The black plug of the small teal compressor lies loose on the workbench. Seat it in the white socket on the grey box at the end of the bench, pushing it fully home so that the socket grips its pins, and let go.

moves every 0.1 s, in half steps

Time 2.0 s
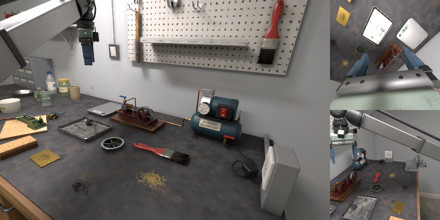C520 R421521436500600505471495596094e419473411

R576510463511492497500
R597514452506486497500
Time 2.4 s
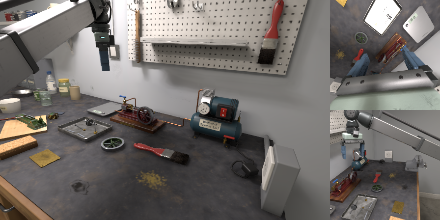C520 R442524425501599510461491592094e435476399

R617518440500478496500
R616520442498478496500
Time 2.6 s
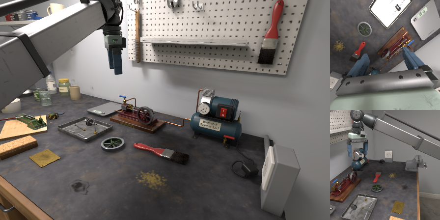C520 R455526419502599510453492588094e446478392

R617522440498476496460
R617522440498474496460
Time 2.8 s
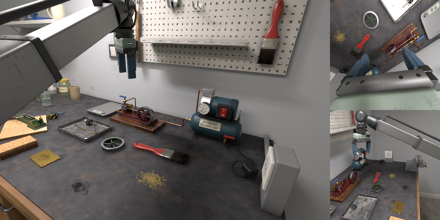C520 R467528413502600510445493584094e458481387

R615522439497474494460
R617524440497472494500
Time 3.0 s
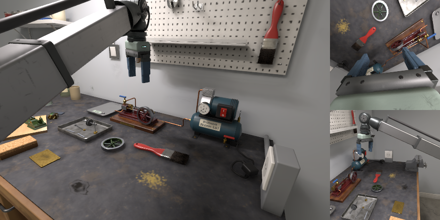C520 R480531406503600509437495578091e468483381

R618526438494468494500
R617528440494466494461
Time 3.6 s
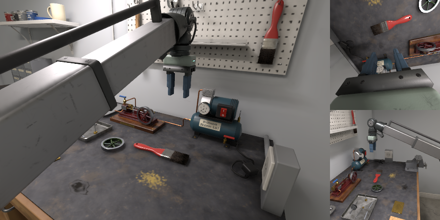C520 R517540387505600503412503548047e500491366

R618536438490458497500
R615540439489456499500
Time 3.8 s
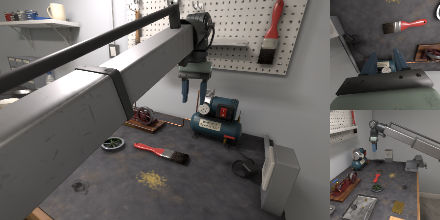C520 R526543383505600501408504538047e511495362

R614542438488454498500
R612546442487452499500
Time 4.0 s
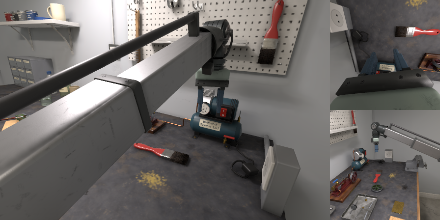C520 R541549375506600497402506517047e522499358

R609550442487452502500
R603554444486450504500
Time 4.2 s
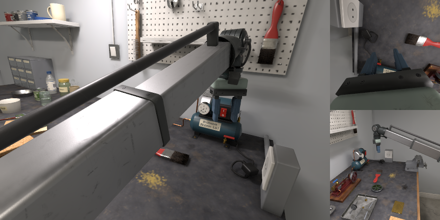C520 R553554369505600494400505499047e532503355

R601558445485450505500
R583560455487456506500
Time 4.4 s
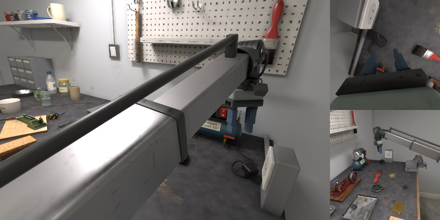C520 R563561363504599489402502481047e542509352

R564558465493464505500
R543552476496476502500
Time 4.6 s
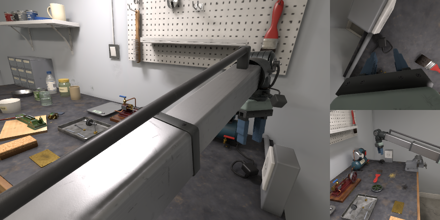C520 R568565361504599488404500472047e549515350

R528542484
R513528494
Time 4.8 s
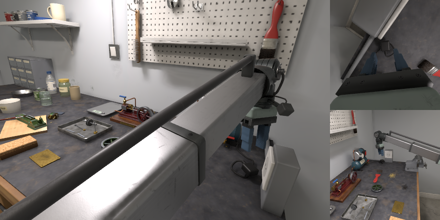C520 R572571359504599487405500467047e552519349

R504512498
hold
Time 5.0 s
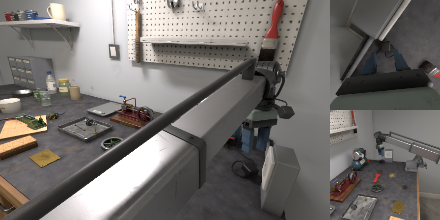C520 R572572358504599487405500468047e553520348

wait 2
R500502500
R502514497506504501500
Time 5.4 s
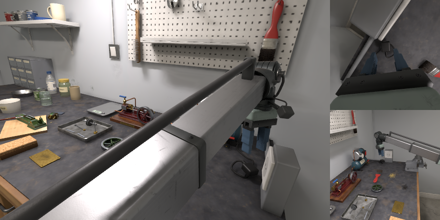C520 R572572358504599487405500468047e552520348

R503528495511508504500
R504544493514512503500
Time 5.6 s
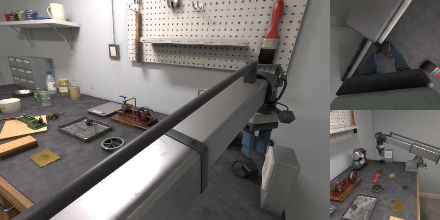C520 R572573358504599490405500469047e553523346

R503556495514512503500
R502558497
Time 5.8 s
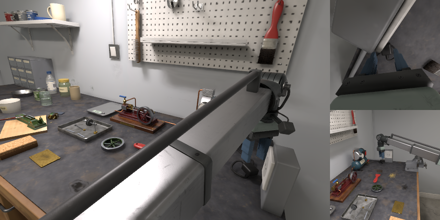C520 R572580357501600496403500475047e554528342

R501550498503502502493
R500536500
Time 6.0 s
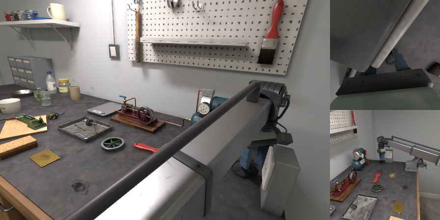C520 R573586357501600497403500475047e555533341

R501524498
R500512500
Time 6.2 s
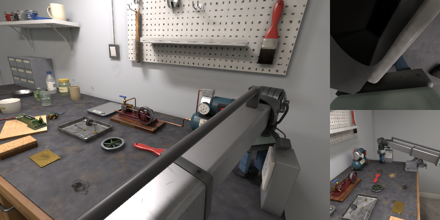C520 R573588357500600498403500475047e555535341

hold
R500500500
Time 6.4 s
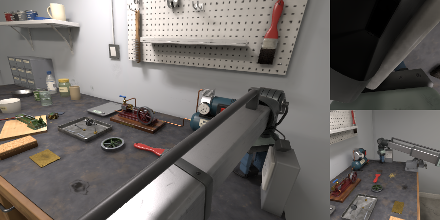C520 R573589357500600498403500475040e555536341

R501500498500500500460
hold
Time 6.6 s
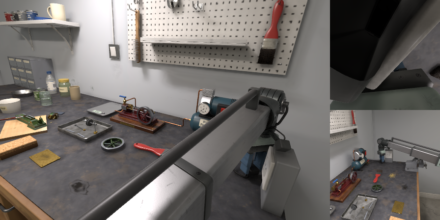C520 R573589357500600498403500475036e555536341

R500500500
hold
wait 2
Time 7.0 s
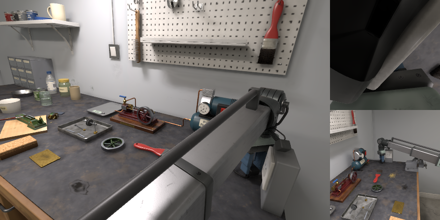C520 R573589357500600498403500475035e555536341

R500482504
R496462507498500499500
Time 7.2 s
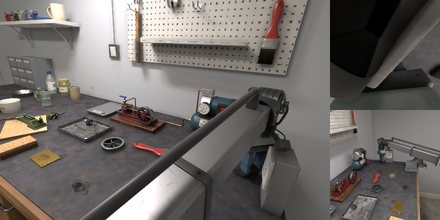C520 R573588357500600498403500475035e555535341

R490446510491496492500
R484442512479488484500
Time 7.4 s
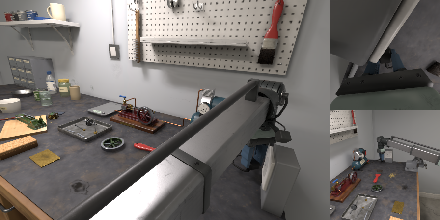C520 R572582358502600495403501474035e553530344

R474444513461478468500
R471452511446470458500
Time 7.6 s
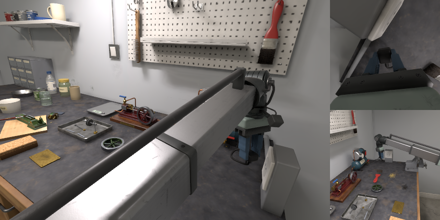C520 R569576359514598483406507467035e545525351

R467464506437466453500
R466472504433464448500
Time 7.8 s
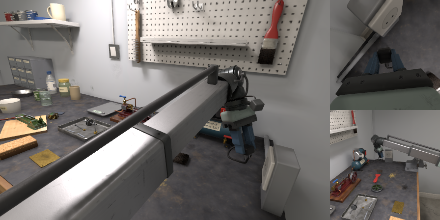C520 R566572360533588465413514453035e532527361

R468480496435466449500
R467486488435466449500
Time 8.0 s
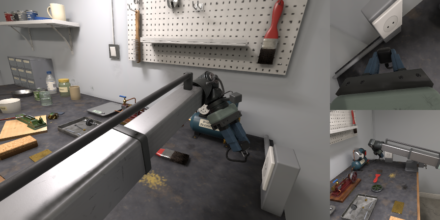C520 R563570360548575455420517442035e519534367

R469492478435466449500
R473496471437466453500
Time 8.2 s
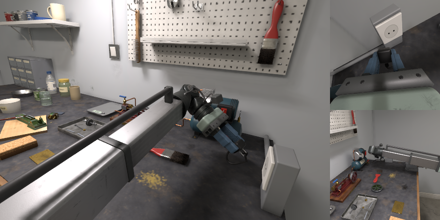C520 R559569358571546446434514426035e506546368

R476500466444470457500
R481502461454476464500
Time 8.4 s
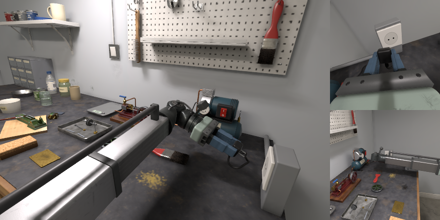C520 R557569355582523448445508417035e498558363

R486504460468484475500
R492504461481490485500
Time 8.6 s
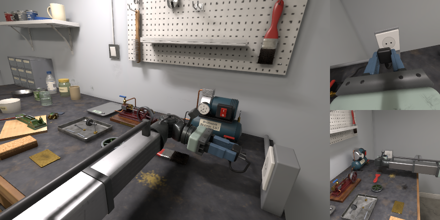C520 R555570351587510451450503413035e493566356

R496502475
R497500489497500498500
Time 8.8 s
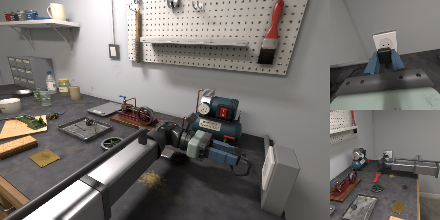C520 R555570347589504454454500411035e492569352

hold
hold
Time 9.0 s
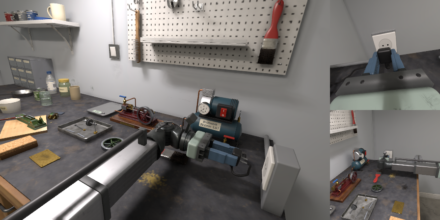C520 R555570347588503453453500412035e492569352

R510500494498500496500
R520500489496500491500
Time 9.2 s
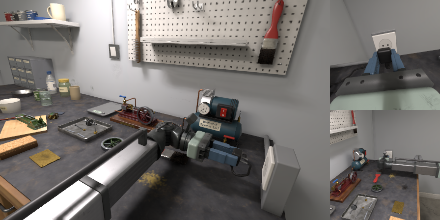C520 R555570347588502453453500412035e492569352

R528500484494500490500
R530500483494500490500
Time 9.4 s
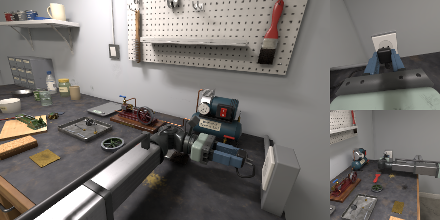C520 R557570346589499454454500411035e495571351

R530500483494500490500
R524500486
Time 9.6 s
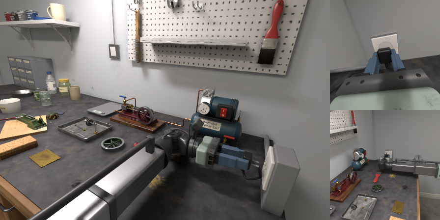C520 R561571344589494454454500411035e498574349

R518500489
R514498492
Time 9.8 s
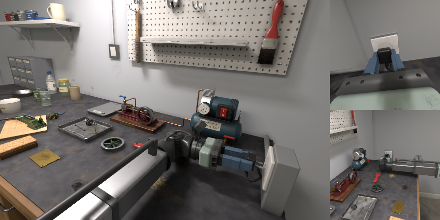C520 R563571343589493454454500411035e499574348

R514498492
R512498491
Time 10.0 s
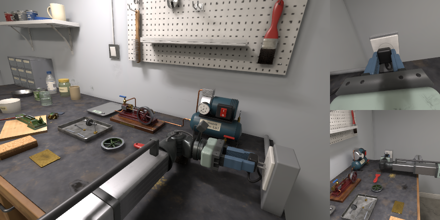C520 R564571342589494454454500411035e500574348

R514498492
R517500491
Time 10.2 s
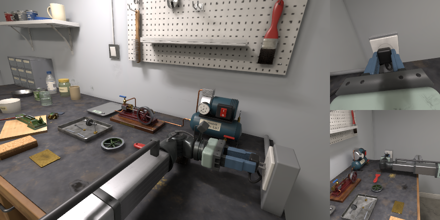C520 R565570342588493454453500411035e501574347

R515500495498500499500
hold
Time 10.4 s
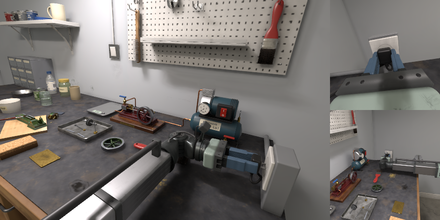C520 R565570341588493453453500412035e502574347

hold
R516500493
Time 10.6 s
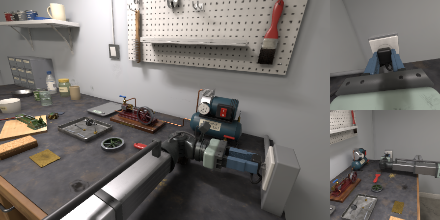C520 R565570341588493453453500412035e502574347

R522500490
R527500485
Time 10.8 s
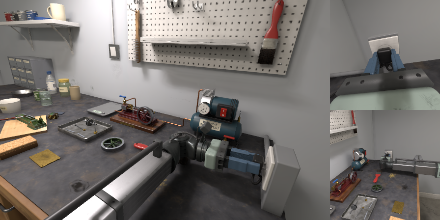C520 R566570341588493453453500412035e503574346

R527500485
R530500485
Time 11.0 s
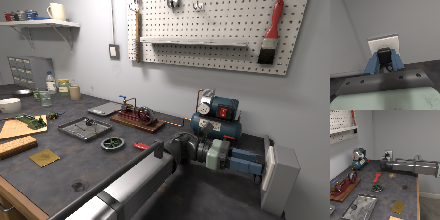C520 R567570340588492454453500411035e503574346

R532500484
hold
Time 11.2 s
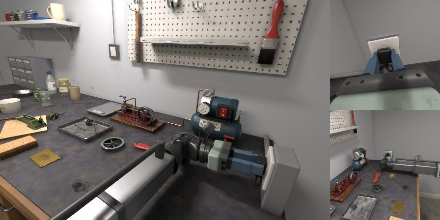C520 R568570340588492454453500411035e504574345

hold
R529500486
hold
R531500486
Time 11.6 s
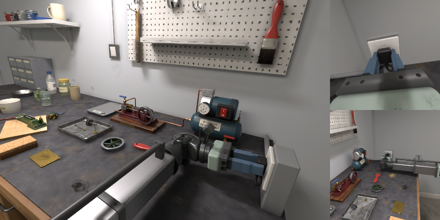C520 R568570340588492453453500412035e504575345

R529500486
R524500491
R516500493
R508500498
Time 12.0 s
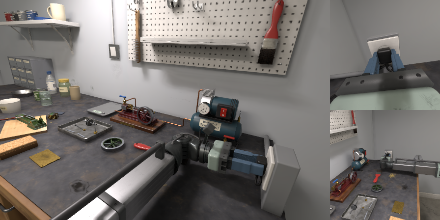C520 R568570340588492453453500412035e504575345

R501500503
R499500502
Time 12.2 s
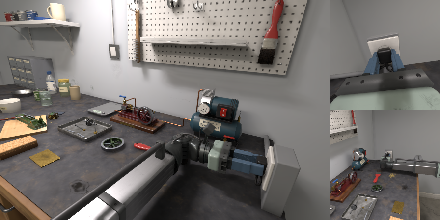C520 R568570340588492453453500412035e504575346

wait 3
R499500502500500500511
R500500500500500500525
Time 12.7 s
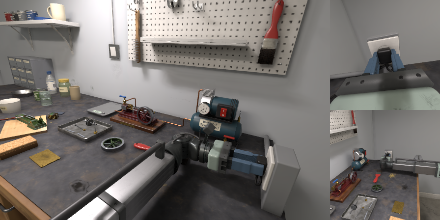C520 R568570340588492453453500412035e504574346

hold
hold
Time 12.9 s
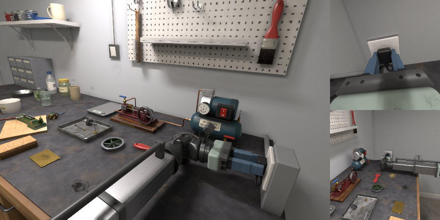C520 R568570340588492453453500412040e504574346

hold
hold
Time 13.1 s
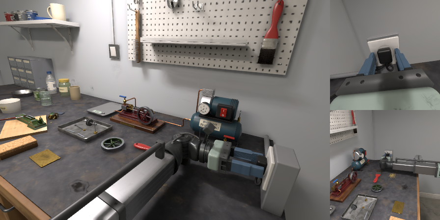C520 R568570340588492453453500412054e504574346

hold
R499500502
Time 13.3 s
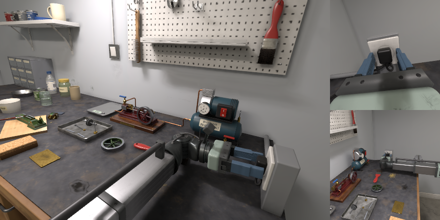C520 R568570340588492453453500412060e504574346

R489500507
R474500513
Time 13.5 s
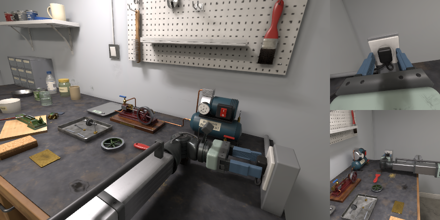C520 R567570341588492453453500412060e503574346

R458496522
R444490530
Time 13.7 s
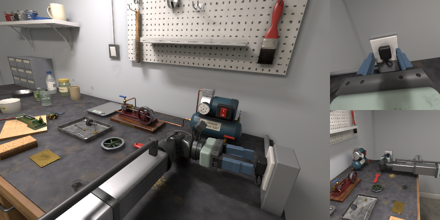C520 R563570342588492453453500412060e499574348

R439480534
R440472533
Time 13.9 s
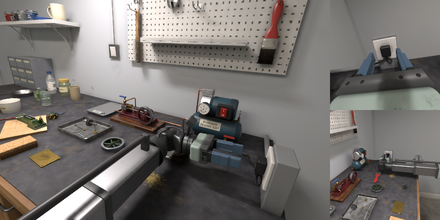C520 R555567347588492453453500412060e494572351

R453470526
R464474519
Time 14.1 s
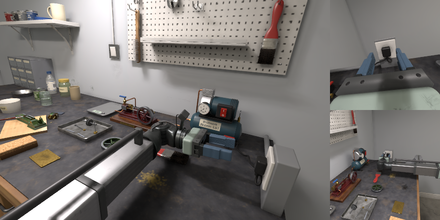C520 R551565349588492453453500412060e489570353

R483484509
hold
